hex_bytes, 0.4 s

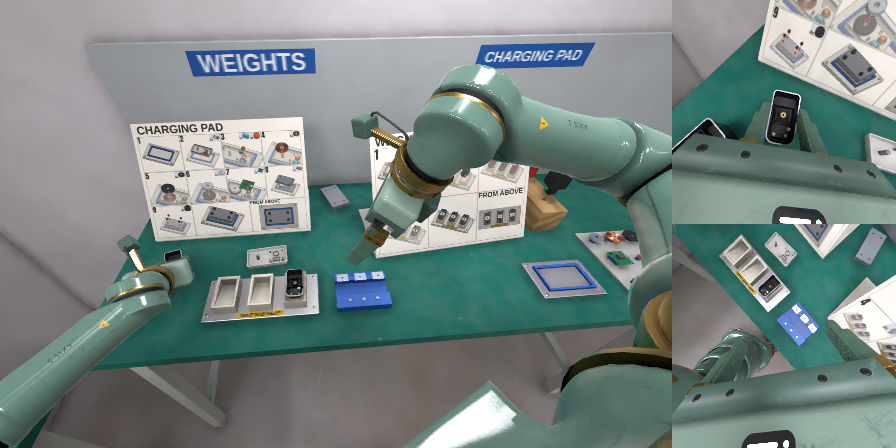R 52 307 307, -33 91 23, 41 -8 91, 110. L -376 524 402, -28 56 78, 94 1 34, 37. Base. Head -29 44. Camera 576, 0 70 71, 100 0 0

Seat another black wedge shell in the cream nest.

800800800800800800000945A0756E7756FB879C0A800800800800800
